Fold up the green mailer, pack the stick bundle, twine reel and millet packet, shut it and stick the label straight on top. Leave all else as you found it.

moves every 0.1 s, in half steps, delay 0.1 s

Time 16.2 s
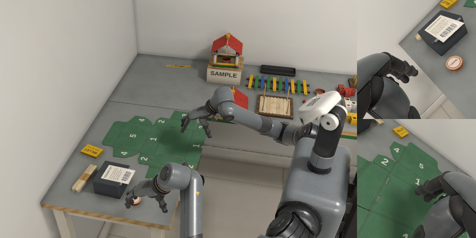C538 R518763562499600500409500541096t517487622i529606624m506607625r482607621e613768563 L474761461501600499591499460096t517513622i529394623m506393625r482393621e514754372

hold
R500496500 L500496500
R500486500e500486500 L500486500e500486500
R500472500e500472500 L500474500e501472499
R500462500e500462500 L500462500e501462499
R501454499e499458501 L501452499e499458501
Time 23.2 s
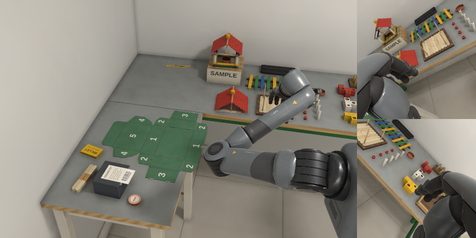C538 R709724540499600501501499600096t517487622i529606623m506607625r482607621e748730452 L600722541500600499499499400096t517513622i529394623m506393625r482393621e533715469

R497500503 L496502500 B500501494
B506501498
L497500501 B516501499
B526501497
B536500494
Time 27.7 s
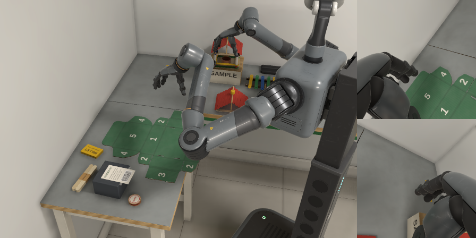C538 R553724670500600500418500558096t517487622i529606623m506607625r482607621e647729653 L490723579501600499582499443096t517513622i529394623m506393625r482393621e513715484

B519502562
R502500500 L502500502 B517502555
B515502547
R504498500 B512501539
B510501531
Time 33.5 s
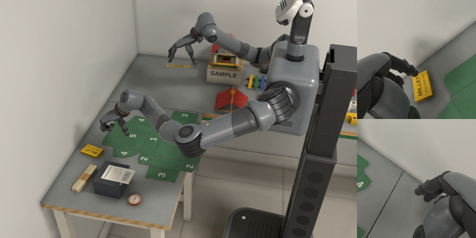C538 R504724648499600500405499530096t517487622i529606623m506607625r482607621e599729660 L429765563501600500597499476071t517513622i529395623m506456575r487460567e509711485

hold
hold
hold
hold
R502526468 L500538496500488496500t500496501i499509501
R504550433500498500500 L499576494499478490500t500490502i499515502
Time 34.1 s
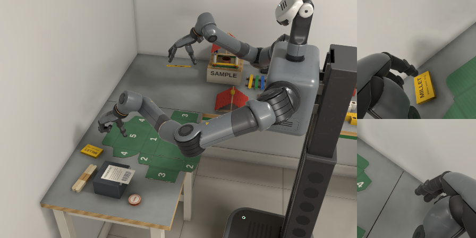C538 R504724648499600500405500530096t517487622i529606623m506607625r482607621e599729660 L428766563500600500597500475071t517513622i529395623m506456575r487460567e509711486

R504562419 L499596494499476488500t500490501i499515497
R504562419500498500500 L498588496499480490500t500489500i499513491
R504562419500496500500 L500554498499488494500t500489495i499512485
R505560423 Lt500487488i500504493
R504560421500498502500 Lt500488485i500503493
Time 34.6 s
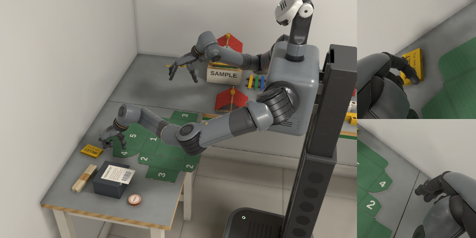C538 R505740628499600500404499528096t517487622i529606623m506607625r482607621e601736655 L428786562509600500599491493043t517497623i527419615m506456575r487460567e511718496

R504562421500498502500 Lt500492496i500503499m500500499r500500499
R505564423500498500500 L500500500t500490503i499513494m500500497r500500497
R505564425500498500500 Lt500499497i500501499m500501500r500499500
R505566425500496500500 Lt501494494i500504498m500500499r500500499
R505566425 Lt500504495i501494501m500500501r500500501
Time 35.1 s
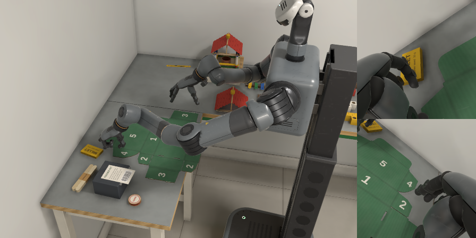C538 R506757607498600501404498527096t517487622i529606623m506607625r482607621e601743648 L428786562509600500599491493022t517481613i526429608m506456574r487460565e511718496

R503568427
R504570431498498502500 Lt499504499m500500501r500500501
R503576439e503516475 Lt500502499
R504576453500498500500
R503550473
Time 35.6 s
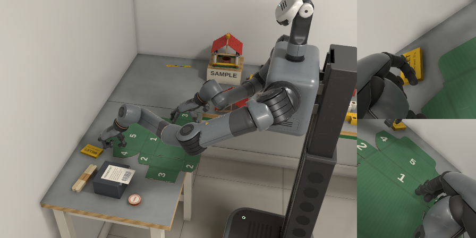C538 R507776588498600501403498525096t517487622i529606623m506607625r482607621e600749639 L428786562509600500599491493029t517484608i527423609m506456575r487460566e511718496

hold
hold
hold
hold
R504524501 L508532499
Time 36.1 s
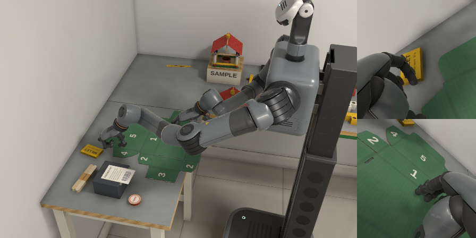C538 R507782585498600501403498524096t517487622i529606623m506607625r482607621e600750637 L428786562509600500599491493029t517485608i527423609m506456575r487460566e511718496

R508544503 L516560496e509518505
R506540503 L512554497
R502524502 L504528500
R500518500 L502518500
R500516498 L500514500
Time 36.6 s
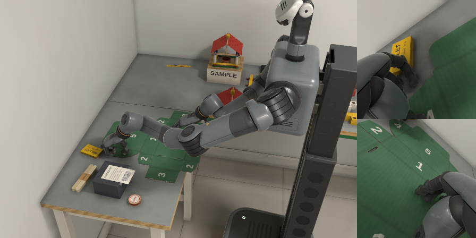C538 R508790585498600501403498524096t517487622i529606623m506607625r482607621e603751637 L430796561509600500599491493029t517485608i527423609m506456575r487460566e513721498

R502516498 L500512500
hold
hold
hold
R500516500m500500501 L506510499i500499502
R500518500 L512508497
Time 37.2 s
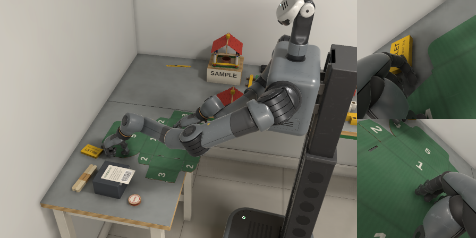C538 R508790585496600501403496525096t517487622i529606623m506607624r482607621e603751636 L430796562508600500599492493029t517485608i527423608m506456575r487460566e513722499

Rt501500500 L518506496
L517506494
L516506496
L514506496
Rm500501501 L512506497i500505500
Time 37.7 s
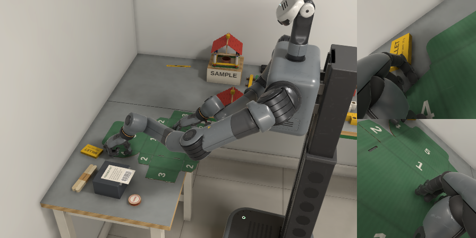C538 R508790585496600501403496525096t516486621i529606623m506607624r482607621e604751636 L434796561507600500599493493031t517485608i527418610m506456575r487460566e514722494

L508508497i499508499
Rt501502501 Li499510499
Rt502502501 Li499511498
Rm500502501 Li499512498
L504506500i499513497
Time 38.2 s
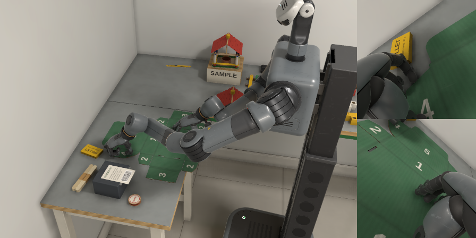C538 R508790585496600502403495525096t516486621i529606623m506606624r482607621e604751637 L434795560508600500599492493032t517485608i527417610m506456575r487460566e514722493

Rt502503501m500503501 L500498502i499513497
L496486502i499513497
R500520500m500504501 L498472502499500494500i499513496
L504462501499500490500
Rt503504502 L510450501499500488500
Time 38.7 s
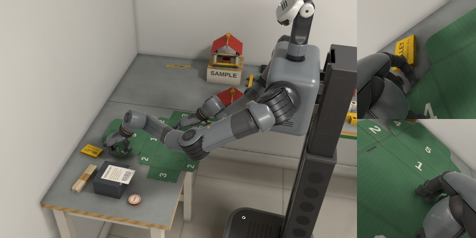C538 R508790585495600502403495524096t516486621i529606623m506605625r482607621e604751637 L434791560510599500599490494029t517485608i527422609m506456575r487460566e513721493

R500520500m500505500 L518442500498502486500
Rt504505502 L526434497498502484500e487466473
Rm500506500 L536428496498502484500
R500520500 L546426494498502484500
Rt504505502m500506500 L555428491500502482500
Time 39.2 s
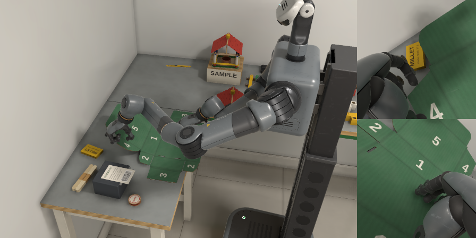C538 R508790585495600502403495524096t516486622i529606623m506606625r482607621e604751637 L440773558521598499598479495028t517485608i527425608m506456575r487460566e510713487

L561432490500502482500
L563438486498502484500i500502500
Rm500506499 L569448485499502488500i500500501
R498520500497500494500 L574456483499502492500i500498501e510484452
Rt504504501 L580468480i500498501
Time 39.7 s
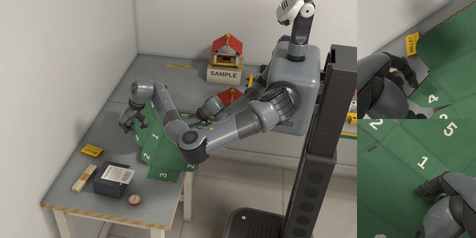C538 R508790585496600502403495524096t516487622i529606623m506608625r482607621e604751637 L458756555532595498594468494026t517485608i526428608m506456575r487460566e511709476

L578478480500500496500i500498500
Rt505504501m500503500 L564492480506500497500i500498500
Rm500502500 L548502482514502500500i500498500
L540508483518504502500
Rm500501501 L538510483518504502500i500499500
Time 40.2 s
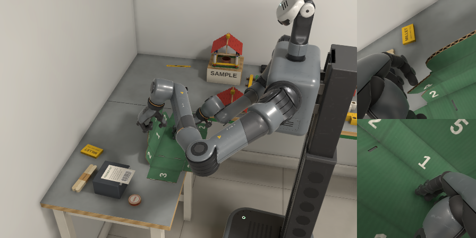C538 R508790585496600501403496524096t517487621i529606623m506609624r482607621e604751637 L476751550532595505595469491029t517485608i527424608m506456575r487460566e517708462

Rm500501501 L538512485516502502500
Rt504506502m500500501 L539516487516502502500
L539518487519502504500i500500501
Rt504507502m500500501 L539522487521502503500e548494450
L547530486523504503500
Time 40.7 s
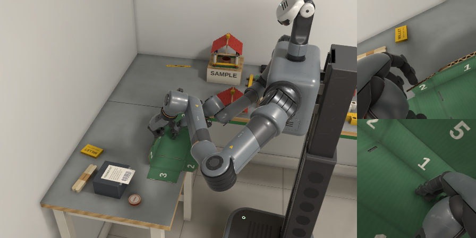C538 R508790585496600501403496524096t517487621i529606623m506609624r482607621e604751637 L487754546528594520595475484029t517485608i527422609m506456575r487460566e528710448

Rt504508502m500499501 L554538483527504505500i500501500
Rt503507502 L552540483525502505500
Rt503506501m500498501 L545538486521502503500
Rt503504500 L529528492
Rt502504500 L512516499504502500500i500501500
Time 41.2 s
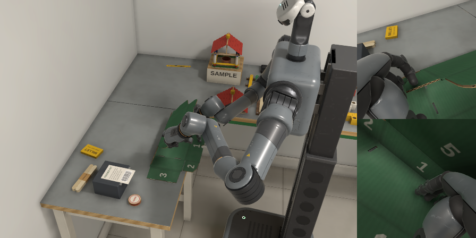C538 R508790585496600501403496524096t518489622i529606623m506609624r482607621e604751637 L501763543525589539596483477029t517485608i527422609m506456575r487460566e545708435

Rm500497502 L477494507502504504500
Rm500496502 L443476511503506508500
L421470516505508509500
Rt500503501 L410474519505508511500
Rm500496501 L404484522506508513500
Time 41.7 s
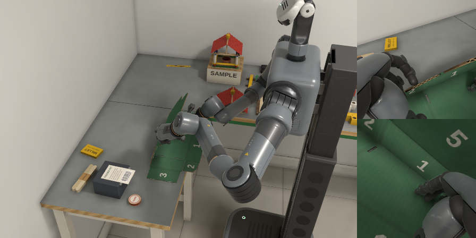C538 R508790585496600501403495524096t519489621i529606623m506609625r482607621e604751637 L490759545522589541595490471029t517485608i527423609m506456575r487460566e543708436

Rt500503501m500496501 L400494522506508513500
Rm500496501 L400506520506510515500
Rt500503501 L401518518506510515500e464518537
Rt499504501 L409540501505504511500e474516531
Rm500496502 L423560481e483516524
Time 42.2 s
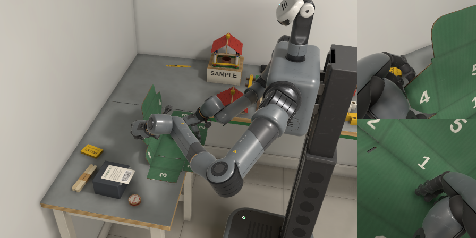C538 R508790585496600501403495525096t518488621i529606623m506608624r482607621e604751637 L464759551514589544593504463029t517485608i527423609m506456575r487460566e533712445

L446580474
L471592475500500500500
Rm500495502 L498598480
Rt499504501 L521598487
Rt498504501 L544590499
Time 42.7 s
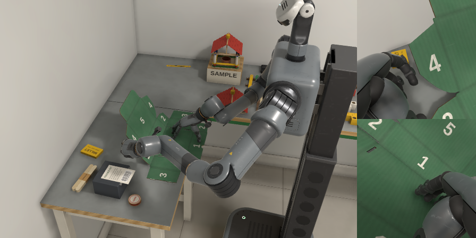C538 R508790585495600501403495525096t518489622i529606623m506608625r482607621e604751636 L456781545513589545593505463029t517485608i527423609m506456575r487460566e531719450

L557574505
L557534501502496500500
Rt498504500m500495501 L550494496506492497500i500499500
L552478498513488494500
L555478505519482492500
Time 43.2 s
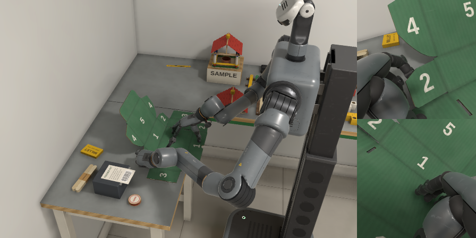C538 R508790585495600501403495525096t517489621i529606623m506608624r482607621e604751636 L471791544512587548594505467029t517485608i527422609m506456575r487460566e543729448

Rt498504501 L551480520521478491500
Rm500494502 L545482535521478493500i500502499
Rt499504501 L532488546519480494500
L519492552515486494500
Rm500494502 L507498556508494497500i500501500
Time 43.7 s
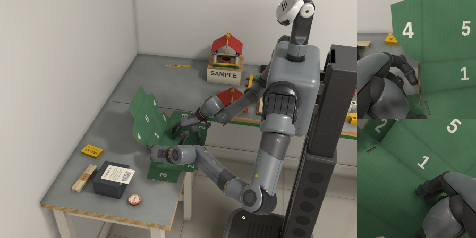C538 R508790585496600501403495525096t517489621i529606623m506608624r482607621e604751636 L482785553507576565599503486029t517485608i527422608m506456575r487460566e562742450

L501504554
L494510549500500500500e486520536
L492510535
Rm500493502 L505496495i500500501
L517482462
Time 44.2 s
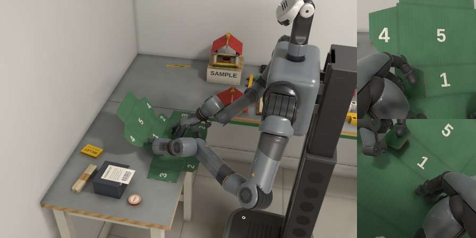C538 R508790585495600501403495525096t517489622i529606623m506608624r482607621e604751636 L483786564506574567599503488029t517485608i527423609m506456575r487460566e562749460

L514486464
L504496487
hold
Li500499500
hold
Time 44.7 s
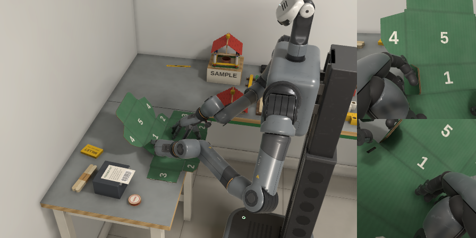C538 R508790585495600501403495525096t517490622i529606623m506607625r482607621e604751636 L485783558506574567599503488029t517485608i527423609m506456575r487460566e565746455

hold
Rm500493502 L494504501
hold
Rt500503501 L494504501
hold
hold
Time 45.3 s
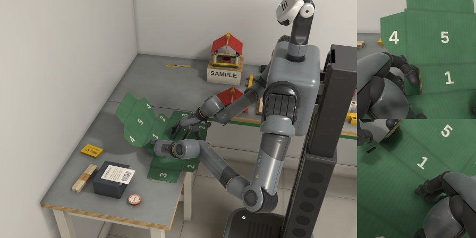C538 R508790585495600501403495525096t517489622i529606623m506607625r482607621e604751636 L485784558506574567599503488029t517485608i527422609m506456575r487460566e564746455

hold
hold
hold
hold
Rt500503500
hold
Rm500493501
hold
hold
L498502500
hold
Rm500492502
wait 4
Rm500492503
hold
hold
Rm500492502
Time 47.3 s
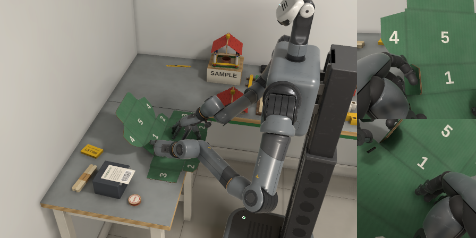C538 R508790585495600501403495525096t517490621i529606623m506607625r482607621e604751637 L485784558506574567599503488029t517485608i527422609m506456575r487460566e564746455

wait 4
Li500501499
hold
hold
Rm500492501
Li500499501
hold
hold
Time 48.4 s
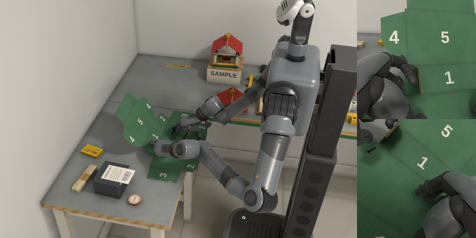C538 R508790585495600501403495525096t517490621i529606623m506607624r482607621e604751637 L485784558506574567599503488029t517485608i527423608m506456575r487460566e564746455

hold
hold
hold
hold
Rm500491502
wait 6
Rm500491503
hold
Li500500499
hold
hold
Li500500501
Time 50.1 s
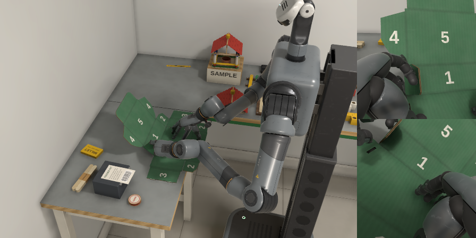C538 R507790585495600501403495525096t517490621i529606623m506607625r482607621e604751637 L485784558506574567599503488029t517485608i527423608m506456575r487460566e564746455

Li500500501
hold
Rm500491501
hold
hold
hold
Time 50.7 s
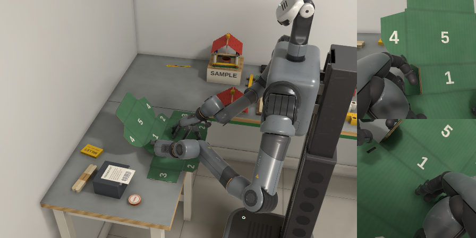C538 R507790585496600501403495525096t517489621i529606623m506607624r482607621e604751637 L485784558506574567599503488029t517485608i527423609m506456575r487460566e564746455

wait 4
R502498500 L514490486491500511500
R502480500497496494500 L533480474483500524500
R494476503498476496500t500500501m500494502e490480530 L547476472477502529500
R487480506500454500500t500496500m500505499e484464552 L552474483477502529500
R483488506500444500500t500496500m500508499 L556484497477502529500
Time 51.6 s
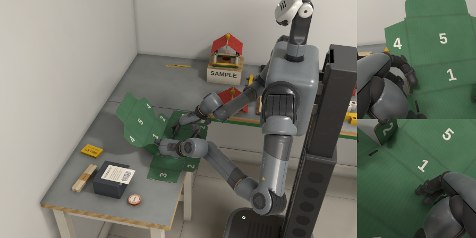C538 R507787585498600500402498517094t517492622i529606623m506599626r482607621e603750639 L490780553495581558598515486029t517485608i527423609m506456575r487460566e573746452

R481492506498442500500t500497500 L560496509479502529500
R479494507498440500500m500503499 L560502513479502529500e573510523
R478494505498440500500 L562506514479502529500e571506523
R478496505498442500500 L562510512479500529500e574500525
R479498507498444500500 L560514511479500529500
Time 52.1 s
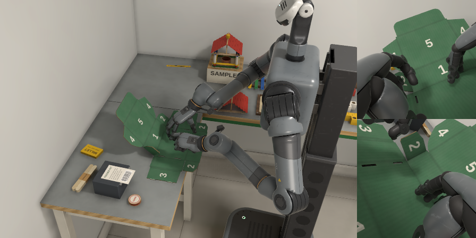C538 R502785586498600499407498464096t517487622i529606623m506607625r482607621e596737653 L505778554473587541590538480029t517485608i527423609m506456575r487460566e592749457

R479498509498442500500 L560516509477502529500
R479500507498442500500 L558522509479502529500
R478502505500442500500 L552536510483502524500e531490502
R478504505500444500500 L541552507486502518500
R478512505500446500500 L519564504493502511500
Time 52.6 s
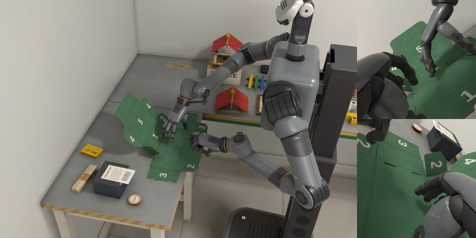C538 R497785588499600498439498421096t517487622i529606623m506607624r482607621e583721660 L520784556451583525578555470029t517485608i527423609m506456575r487460566e608746461

R482520502498452500500 L494570503
R490524501498470500500 L476552505
R496522500 L465526508
R502524500 L459504511
R502522502 L459492509
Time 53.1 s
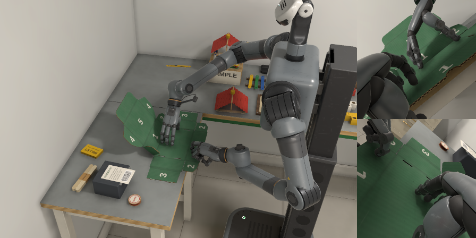C538 R493790588499600497469497405096t517487622i529606623m506607624r482607621e573719656 L518798558447582523575558468029t517485608i527423609m506456575r487460566e601750463

R504522501 L470478506
R502522502m500501501 L482466504
L488458503
Rt500502501 L490456503
L494470503
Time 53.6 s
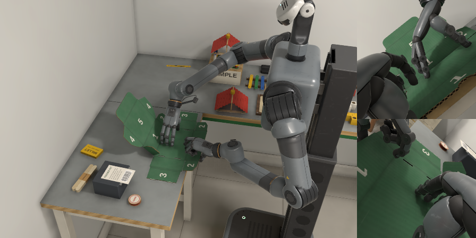C538 R493790588498600496469496405096t517486621i529606623m506606624r482607621e573720655 L512791559447582523575558468030t518486608i527423609m506456575r487460566e601751466

Rt500503501m500502501 L496488500t500498499
hold
Rm500503501
Rt500504501 Lt500497498
L496498502
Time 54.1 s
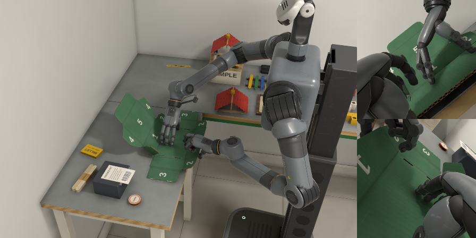C538 R493790588498600497469496405096t517486621i529606623m506606625r482607621e573720655 L512788559447581523575558468031t517487609i527423609m506456575r487460566e602751466

Rm500503500 L494494503498500496500t500497498
L491488505497500494500t500499500
Rt500505502m500503500 L485482506497500494500t500496500i500504499r500500499
L480478504497500494500t501491498i500509497m500500497r500500497
L474478505497498490500t502482496i499515495
